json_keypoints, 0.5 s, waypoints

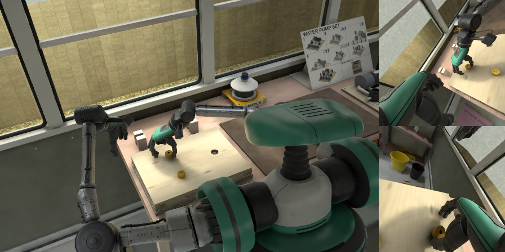R 543 232 71, 0 0 -100, 47 88 0, 53, tips 13 9 124, 23 76 125, 7 76 125, -10 40 65, -22 39 59. L 470 390 229, 0 0 -100, -87 49 0, 70, tips 15 -4 124, 21 -89 126, 4 -90 125, -13 -90 122, -28 -92 108. Base. Camera -435 434 950, 76 -24 -60, -34 -94 -6
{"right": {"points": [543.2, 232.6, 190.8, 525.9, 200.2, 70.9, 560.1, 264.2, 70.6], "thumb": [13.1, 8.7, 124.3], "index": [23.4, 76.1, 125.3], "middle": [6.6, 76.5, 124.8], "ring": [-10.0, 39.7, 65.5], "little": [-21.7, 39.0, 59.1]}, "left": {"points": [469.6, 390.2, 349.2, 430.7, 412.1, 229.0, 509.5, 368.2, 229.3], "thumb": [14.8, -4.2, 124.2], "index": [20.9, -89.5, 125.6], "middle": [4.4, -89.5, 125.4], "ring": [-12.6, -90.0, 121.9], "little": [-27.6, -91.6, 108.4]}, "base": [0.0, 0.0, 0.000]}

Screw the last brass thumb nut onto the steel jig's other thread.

{"right": {"points": [569.7, 247.2, 190.3, 555.7, 222.8, 70.2, 582.3, 272.8, 70.4], "thumb": [14.2, 25.6, 123.8], "index": [23.4, 76.2, 125.3], "ring": [-10.1, 40.1, 65.8], "little": [-21.4, 38.9, 59.2]}, "left": {"points": [470.0, 391.0, 348.1, 430.9, 412.8, 227.9, 510.0, 368.8, 228.3], "thumb": [15.0, -3.6, 124.2], "index": [21.0, -89.3, 125.7], "middle": [4.0, -89.7, 125.6], "ring": [-12.6, -90.4, 121.9], "little": [-27.7, -91.6, 108.5]}, "base": [-0.2, 0.2, 0.002]}
